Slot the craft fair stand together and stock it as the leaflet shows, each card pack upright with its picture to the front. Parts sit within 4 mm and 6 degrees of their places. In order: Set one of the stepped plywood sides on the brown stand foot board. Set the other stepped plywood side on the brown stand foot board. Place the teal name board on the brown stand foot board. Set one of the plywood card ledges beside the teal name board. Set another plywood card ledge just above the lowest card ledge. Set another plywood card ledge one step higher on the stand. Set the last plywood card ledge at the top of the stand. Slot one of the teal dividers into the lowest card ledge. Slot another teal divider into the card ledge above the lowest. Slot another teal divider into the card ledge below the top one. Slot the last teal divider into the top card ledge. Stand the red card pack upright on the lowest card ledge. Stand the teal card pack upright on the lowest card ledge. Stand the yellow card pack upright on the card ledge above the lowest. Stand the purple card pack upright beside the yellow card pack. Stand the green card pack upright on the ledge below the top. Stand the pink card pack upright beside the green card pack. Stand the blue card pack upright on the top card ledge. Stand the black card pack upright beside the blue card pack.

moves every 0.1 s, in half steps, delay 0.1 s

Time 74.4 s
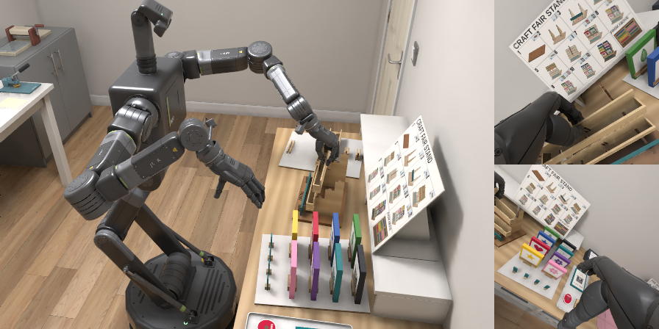C535 R487691489500600500598500482096t515488623i521606624m504606625r487607622l472604602e394676475 L566733591503600499404503528000t515461624i523447626m507447625r490457556l478458551e509664668

hold
Lt502487496i499507497m499505498
hold
hold
L503508502499498502500
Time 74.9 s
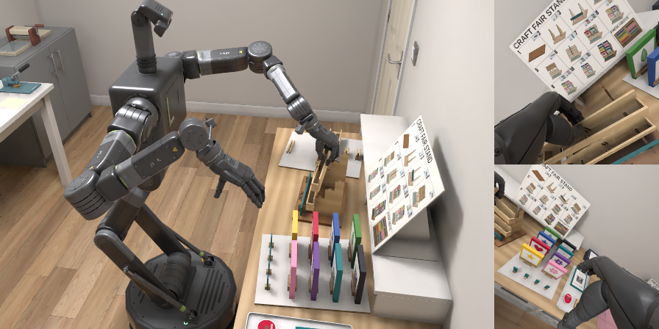C535 R487691489500600500598500482096t515488623i521606624m504606625r487607622l472604602e394676475 L566733591503600499404503528000t515461624i524447625m506446626r490457556l478458551e509664668

L508520499498496503500
L511530498
L511530498
L507530500e501514486
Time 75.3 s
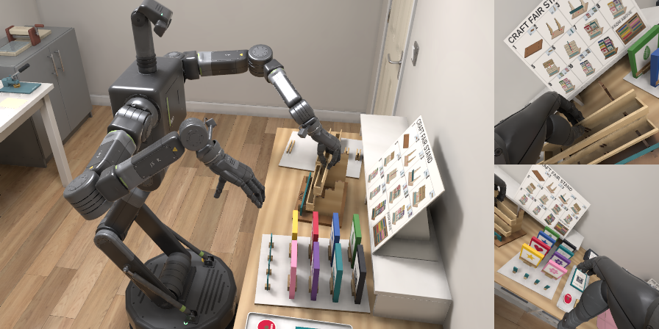C535 R487691489500600500598500482096t515488623i521606624m504606625r487607622l472604602e394676475 L567738590501600498404502526000t515461624i524447625m506446626r490457556l478458551e509667667

L502528501
L499516502
hold
hold
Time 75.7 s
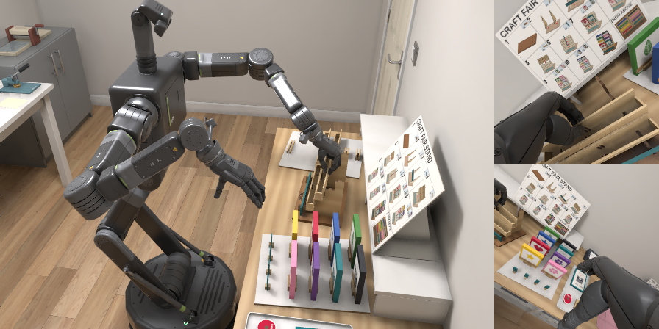C535 R487691489500600500598500482096t515488623i521606624m504606625r487607622l472604602e394676475 L568743590501600498404502526000t515461624i524447626m506446626r490457556l478458551e509670665

hold
L499498502504498498500
L499498502507496498500
hold
L498496503503498500500
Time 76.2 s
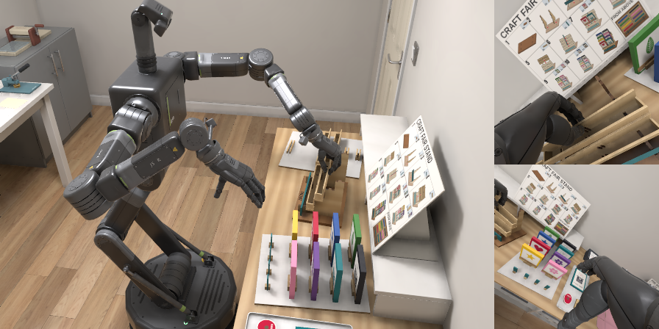C535 R487691489500600500598500482096t515488623i521606624m504606625r487607622l472604602e394676475 L568743590502600501403502525000t515461624i524447625m506446626r490457556l478458551e509670664

hold
hold
hold
L499498502
L500498500500498500500
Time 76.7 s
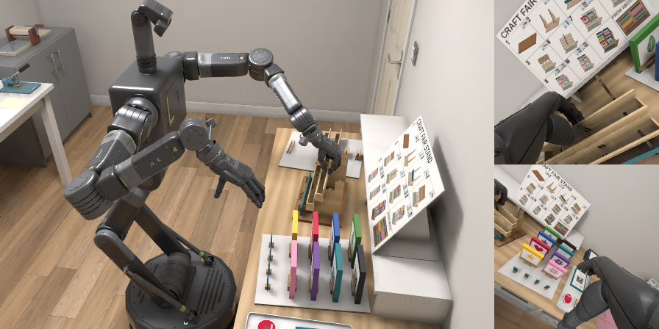C535 R487691489500600500598500482096t515488623i521606624m504606625r487607622l472604602e394675475 L568743590502600502403502524000t515461624i524447625m506446626r490457556l478458551e509669663

hold
L499498502
L498502503
L498506503
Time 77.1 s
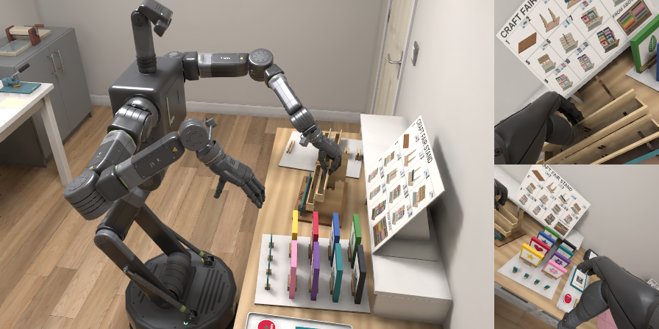C535 R487691489500600500598500482096t515488623i521606624m504606625r487607622l472604602e394675475 L568743590502600502403502523000t515461624i524447625m506446626r490457556l478458551e509670662

L498508503
L499508502
L499506502t503487495i497508497
hold
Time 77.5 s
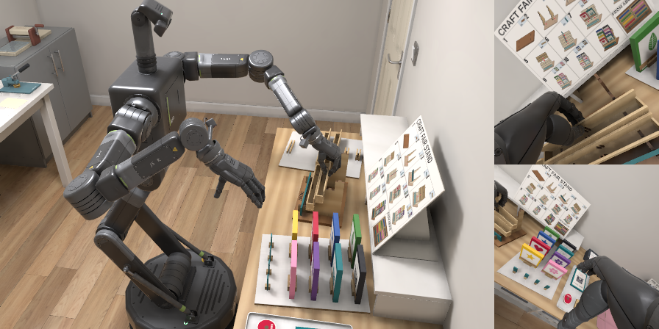C535 R487691489500600500598500482096t515488623i521606624m504606625r487607622l472604602e394675475 L568745590502600502403502523000t515461624i524447625m506446626r490457556l478458551e509671662

L498498503
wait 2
Lt502494498i500504499m500503499
Lt500500501i501500500m500501500
Lt500501500i500499500m500499500
Lt500501500i499498500m500498500
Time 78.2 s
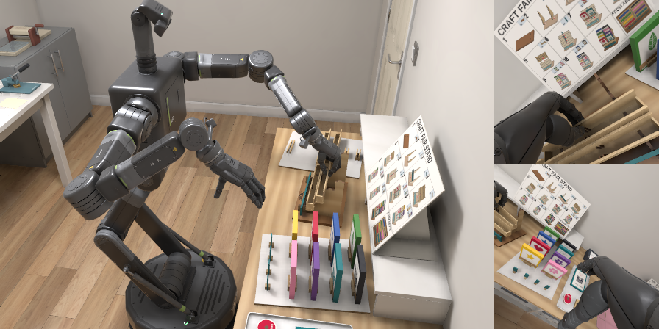C535 R487691489500600500598500482096t515488623i521606624m504606625r487607622l472604602e394675475 L568745590502600502403502524001t515463625i524447626m506446626r490457556l478458551e509671662

Lt500502499i499498499m500497499
Lt500503500i499497500m500497500
Lt500506500i500492500m500493500r500501504l500501503
Lt500504500
